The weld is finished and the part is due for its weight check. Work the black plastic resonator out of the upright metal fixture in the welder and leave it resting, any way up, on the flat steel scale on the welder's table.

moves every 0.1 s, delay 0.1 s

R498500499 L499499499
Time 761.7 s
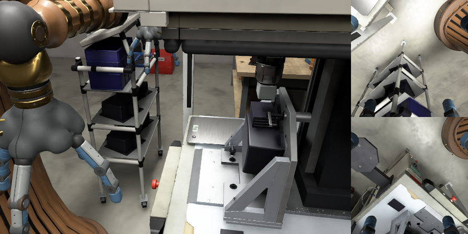C530 R448593350500600500514500599195t500390679i609500679m500609679r391500679e456531453 L476608569500600500486500401196t500610679i610500679m500390679r390500679e412538651

L503501492502502498500
L509506482506506496500
L515509473509509494500
L519511466510511492500
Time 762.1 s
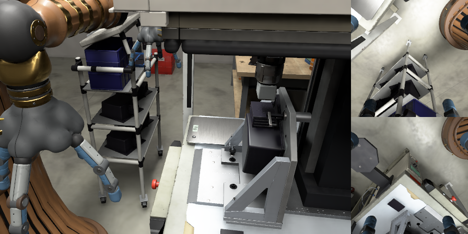C530 R448593351500600500514500599195t500390679i609500679m500609679r391500679e456531453 L479610564504600506480506402196t500610679i610500679m500390679r390500679e417537649

L520513464511512491500
L520513464511513491500e547491462
L520513464511513490500e546492458
R498499500 L520513464511513490500e544495455
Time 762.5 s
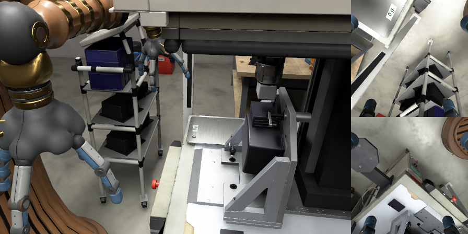C530 R448593350500600500514500599195t500390679i609500679m500609679r391500679e456531453 L490616549518596520464526410196t500610679i610500679m500390679r390500679e438533634

L520513464511513490500
L521513464511513491500
L521513464511513491500
L521514464511512490500e533503448
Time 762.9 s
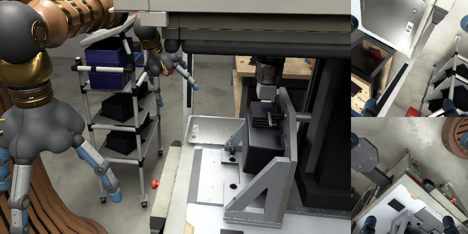C530 R448593350500600500514500599195t500390679i609500679m500609679r391500679e456531453 L500622534536588531453546425196t500610679i610500679m500390679r390500679e456532614

L520514464511512490500e530504446
L520513465511513491500e525505448
L520514465511513491500
L521514466511513491500
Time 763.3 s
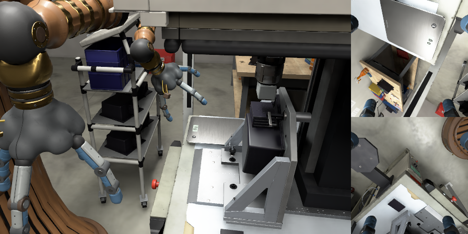C530 R448593350500600500514500599195t500390679i609500679m500609679r391500679e456531453 L511629519553576537448564444196t500610679i610500679m500390679r390500679e469533591

L520514467511513491500
L520514468511513490500e513511453
L519513470511513490500e510510455
L518512471511513491500e507510459
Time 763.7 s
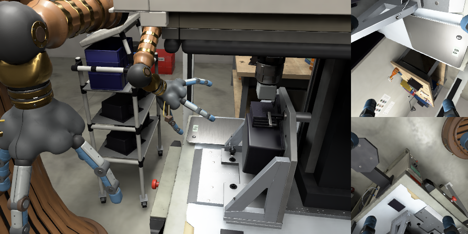C530 R448593350500600500514500599195t500390679i609500679m500609679r391500679e456531453 L521635504570561537449579466196t500610679i610500679m500390679r390500679e476538569

L517511473511513491500e505511463
L516510476511513491500e503509465
L514509479511513492500
L513508481511513492500
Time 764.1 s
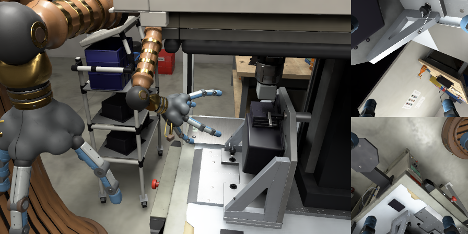C530 R448593350500600500514500599195t500390679i609500679m500609679r391500679e456531453 L529639492584544532456589491196t500610679i610500679m500390679r390500679e478542552

L513507483512513491500
L512506485512513491500e502518487
L511506486511513492500e503527500
L510506488512513492500e503530506
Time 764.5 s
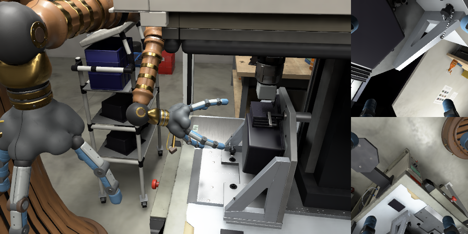C530 R448593350500600500514500599195t500390679i609500679m500609679r391500679e456530453 L536641483594528521468594515196t500610679i610500679m500390679r390500679e479547542

L510505490511512492500e501526505
L509504491510511493500e501521505
L507504492509510494500e501519506
L506501494507508495500e500516508
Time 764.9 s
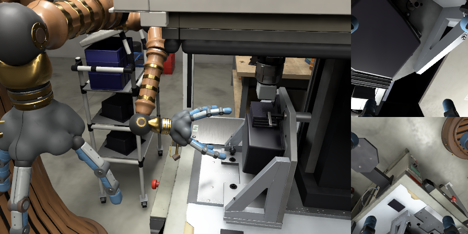C530 R448593350500600500514500599195t500390679i609500679m500609679r391500679e456531453 L540643477598515508483592535196t500610679i610500679m500390679r390500679e479557543

Re501505499 L503503497505505497500e500515508
hold
L500499501500501499500
hold
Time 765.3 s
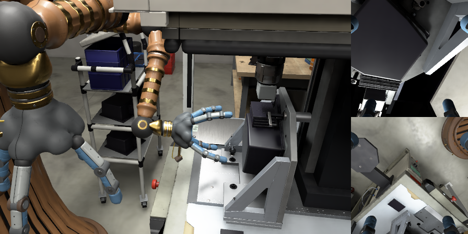C530 R448593350500600500514500599195t500390679i609500679m500609679r391500679e456531453 L542644475599511503488590541196t500610679i610500679m500390679r390500679e480562546

hold
L500500497501502499500e500505502
L503500491503504497500e500512504
Re500500499 L506501486506506496500e498517502
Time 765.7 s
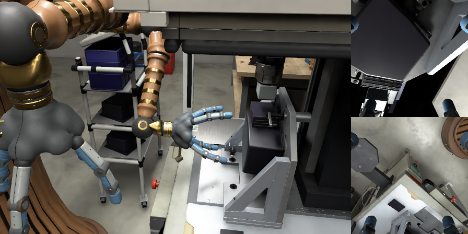C530 R448593350500600500514500599195t500390679i609500679m500609679r391500679e456531453 L543644474600510501491590543196t500610679i610500679m500390679r390500679e480562546

L508501484509509494500e499516502
L514500483509510493500e499515504
L520502484508509495500i499500500m500501500r501500500e498522509
L526500488506506496500t500495500i495500500m500505500r505500500e497525514
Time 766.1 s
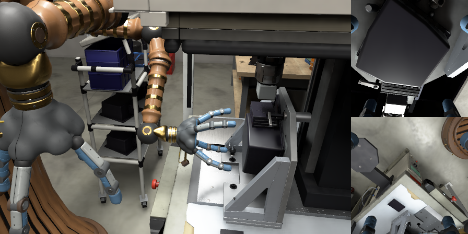C530 R448593350500600500514500599195t500390679i609500679m500609679r391500679e456531453 L548644465599502490504584554196t500610679i610500679m500390679r390500679e479569547

L528499493e496527515
L526500496t500496500i495500500m500505500r505500500e496524513
L523498498t500497500i495500500m500504500r504500500e497515507
L517499498t500497500i495500500m500505500r505500500
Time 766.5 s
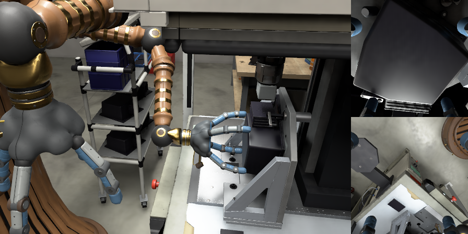C530 R448593350500600500514500599195t500390679i609500679m500609679r391500679e456530453 L561645462599500487508582557188t500604679i603500679m500397679r396500679e478580552

L513498499t500497500i496500500m500504500r504500500
L508498500500501500500t500497500i496500500m500504500r499500500
Lt500497500i496500500m500504500r499500500
L500499501t500497500i501500500m500504500
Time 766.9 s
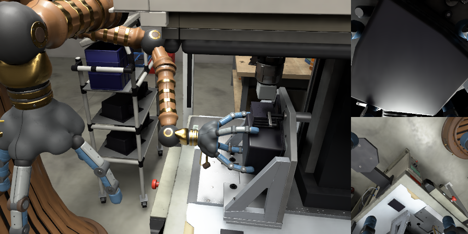C530 R448593350500600500514500599195t500390679i609500679m500609679r391500679e456530453 L566644461599500486508582557179t500600679i598500679m500402679r398500679e477581553

Lt500497500m500499500
Lt500497500
Lt500497500
Lt500496501i490500502m500510502r510500502
Lt500483502i471500503m500530503r530500504
Lt500470501i453500500m500548500r548500502
Lt500467501i449500500m500551499r552499501
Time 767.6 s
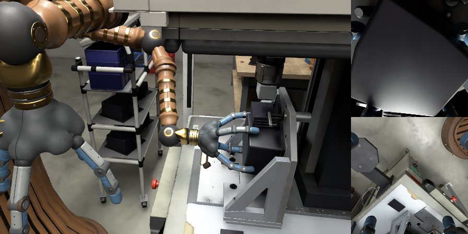C530 R448593350500600500514500599195t500390679i609500679m500609679r391500679e456530453 L566644461599500486508582557172t500595679i597500680m500404679r401501679e477581553

hold
Li450500499
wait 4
L499499501
hold
hold
L492498503
L485497504
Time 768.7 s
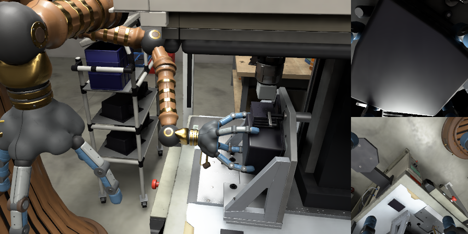C530 R448593350500600500514500599195t500390679i609500679m500609679r391500679e456530453 L566644461599500486508582557171t500594680i596500680m500404679r401501680e477581553

L478496504499500499500e500499504
L473495505497500499500e500500505
L468492507494499499500e499503509
L466489509491498499500e498507511
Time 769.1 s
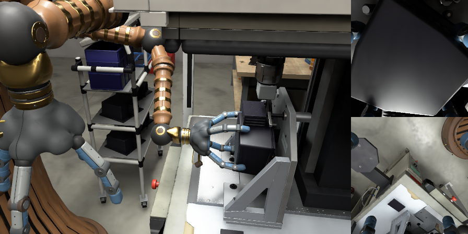C530 R448593350500600500514500599195t500390679i609500679m500609679r391500679e456531453 L557644463599500486508583555171t500595680i596501680m500405680r402501680e478581556

L467486511487497498500e496513513
L471485511483496498500e495516513
L478486511482496498500e495516511
L484486510482496497500e495516509
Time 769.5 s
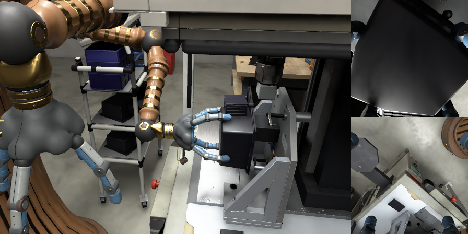C530 R448593350500600500514500599195t500390679i609500679m500609679r391500679e456530453 L543639468599498490506592539171t500595680i596501680m500405680r402501680e476584563

L488486510482496497500e495515508
L490485510482496498500e495514508
L491485515482497499500e494513513
L492485521483497500500e493510521
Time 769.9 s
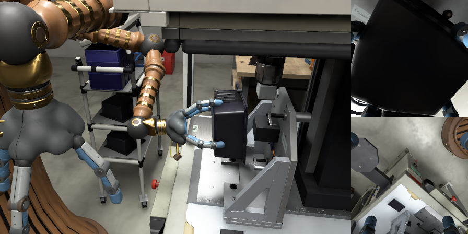C530 R448593350500600500514500599195t500390679i609500679m500609679r391500679e456531453 L538633472600494497506599512171t500595680i596501680m500405680r402501680e474591567

L492485532486498504500t500467500r550499500e492501534
L493486543489499508500e489493548
L497489550496501510500e486483559
L499494552503504512500e484471561
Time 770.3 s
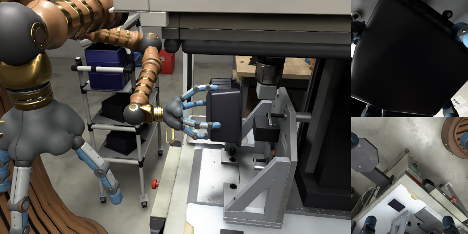C530 R448593350500600500514500599195t500390679i609500679m500609679r391500679e456530453 L535627486600502501498599490171t500595680i596501680m500405680r401501680e470591583

L501497551508505513500e483461557
L502499547510506513500e481457551
L503501543511506513500e481455542
L504502542511506513500e480453536
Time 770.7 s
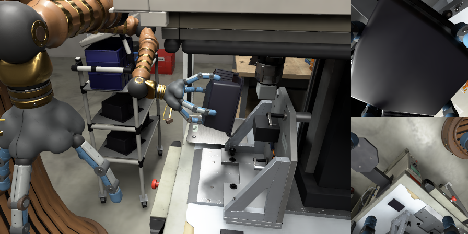C530 R448593350500600500514500599195t500390679i609500679m500609679r391500679e456531453 L535627508597522495478598499171t500595680i596501680m500405680r401501680e462576609

Re501503500 L506503540511505514500e481452529
L507505538511504514500e484452521
L509506535510504514500e488454510
L511508532510503515500e492455503
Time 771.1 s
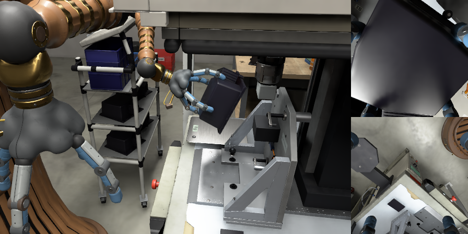C530 R448593350500600500514500599195t500390679i609500679m500609679r391500679e456531453 L538630526590543492459590517171t500595680i596501680m500405680r401501680e453555623

L513510528510502516500e499459492
L516512523509501516500e506461482
L517513518508500516500e510472479
L516512515507500516500e510487483
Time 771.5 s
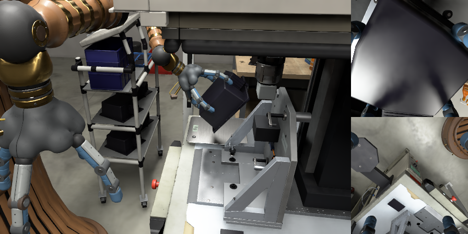C530 R448593350500600500514500599195t500390679i609500679m500609679r391500679e456531453 L544637539577564497440574531171t500595680i596501680m500405680r402501680e451536621

L513510512505500517500i450501499m499549498r549500500e510493484
L511508511503500518500e509500488
L509506509502500518500e511502486
L507505508502500517500
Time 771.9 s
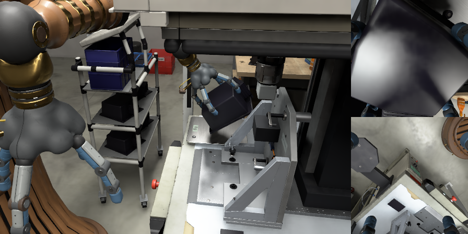C530 R448593350500600500514500599195t500390679i609500679m500609679r391500679e456531453 L550643545557582502423553536170t500595679i596502680m500405680r401502680e455532615

L506503505501500517500
L505503504500500517500
L504505503499500517500
L504508503499500517500
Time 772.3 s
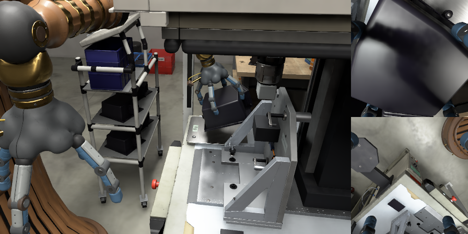C530 R448593350500600500514500599195t500390679i609500679m500609679r391500679e456531453 L553646549533595502412530537170t500595679i596502680m500405680r401502680e459533610

L504512501499500516500
L504517500499500514500e520531474
L503522499500500510500e517529475
L501523497501500507500e513527478
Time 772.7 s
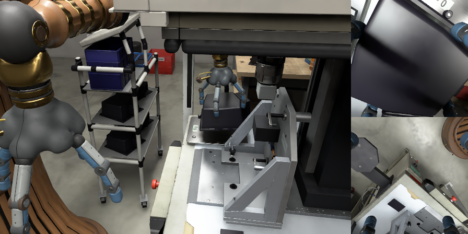C530 R448593350500600500514500599195t500390679i609500679m500609679r391500679e456531453 L555653550507600500407507537170t500595679i596501680m500405679r401502680e466545602

L499520497e510523484
L499514498501499500500e506514489
L499506499
L499500499500500499500
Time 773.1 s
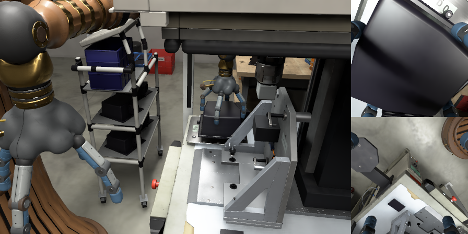C530 R448593350500600500514500599195t500390679i609500679m500609679r391500679e456531453 L555663549499600500407500536170t500595679i596501680m500405679r401502680e470554597

hold
L498497499
hold
L499498499
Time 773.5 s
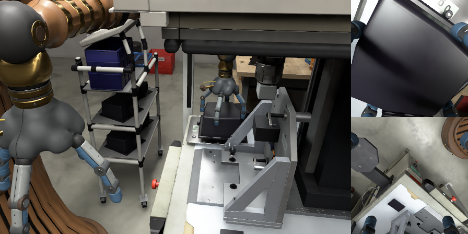C530 R448593350500600500514500599195t500390679i609500679m500609679r391500679e456531453 L555663549500600500407500536170t500595679i596501680m500405679r401502680e470554597

L499500499
L498502499
L498503500
L499503500
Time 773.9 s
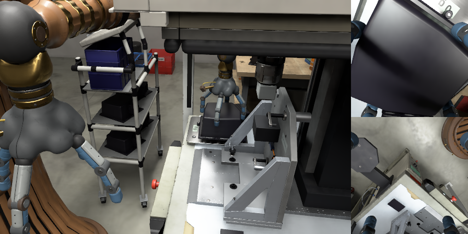C530 R448593350500600500514500599195t500390679i609500679m500609679r391500679e456531453 L555664549500600500407500536170t500595679i596501680m500405679r401502680e470555597

L499503499
L498503498
L498503499
L498504499
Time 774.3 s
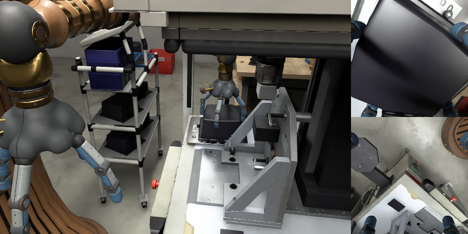C530 R448593350500600500514500599195t500390679i609500679m500609679r391500679e456531453 L555667549500600500407500536170t500595679i596501680m500405679r401502680e470557596

L498498499
Lt500466501m498548499r549501501
hold
hold
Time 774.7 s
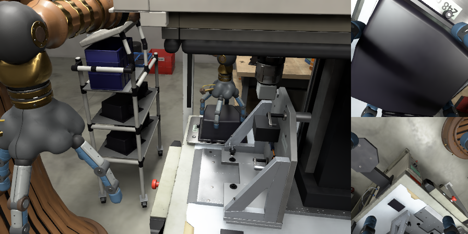C530 R448593350500600500514500599195t500390679i609500679m500609679r391500679e456531453 L555667548500600500407500536170t500595679i596501680m500405680r401502680e470557596

hold
hold
Lt500468501i452501500m499546499r547500501
L499498500t500485502i477501503m499522502r522500503
